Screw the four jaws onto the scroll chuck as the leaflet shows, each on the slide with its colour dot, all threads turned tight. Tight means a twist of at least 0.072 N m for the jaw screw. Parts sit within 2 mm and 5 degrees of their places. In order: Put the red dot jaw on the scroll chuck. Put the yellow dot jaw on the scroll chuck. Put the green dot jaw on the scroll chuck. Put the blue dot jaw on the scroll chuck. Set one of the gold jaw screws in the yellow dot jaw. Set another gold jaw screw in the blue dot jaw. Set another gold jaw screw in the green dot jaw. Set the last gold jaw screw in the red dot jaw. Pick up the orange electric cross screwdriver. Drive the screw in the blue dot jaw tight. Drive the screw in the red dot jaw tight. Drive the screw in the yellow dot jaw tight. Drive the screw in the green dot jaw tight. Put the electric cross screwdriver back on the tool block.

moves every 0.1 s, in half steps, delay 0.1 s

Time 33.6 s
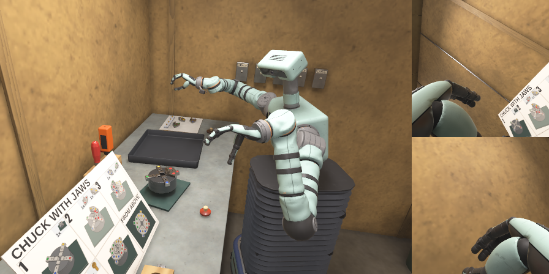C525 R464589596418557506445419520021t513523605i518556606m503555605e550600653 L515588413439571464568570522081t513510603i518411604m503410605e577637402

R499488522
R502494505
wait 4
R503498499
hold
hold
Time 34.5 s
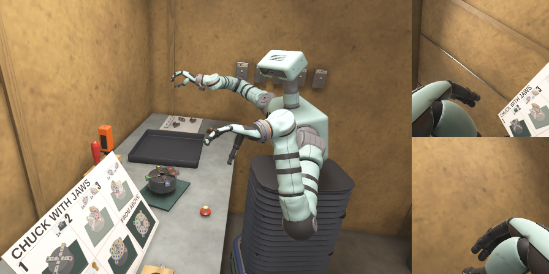C525 R463588599418557506445419521021t513523605i518556606m503555605e552598654 L515588412439571464568570522081t513510603i518411604m503410605e577637402

hold
E494499
E475498
E446497
E414495
E386494
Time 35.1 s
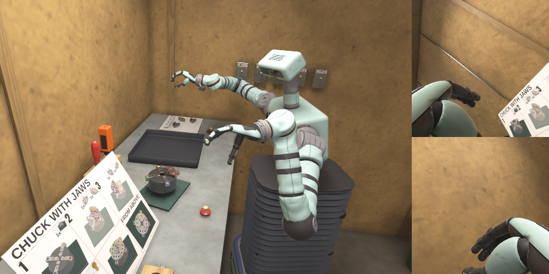C525 R463588599418557506445419521021t513523605i518556606m503555605e552598654 L515588412439571464568570522081t513510603i518411604m503410605e577637402

E364493
E351492
E347491
E353492
E368493
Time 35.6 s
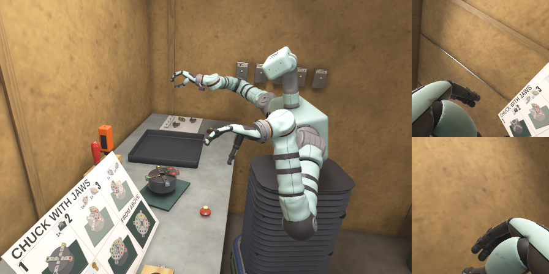C525 R463588599418557506445419521021t513523605i518556606m503555605e552598654 L515588413439571464568570522081t513510603i518411604m503410605e577637402

E392494
E422495
E455497
hold
hold
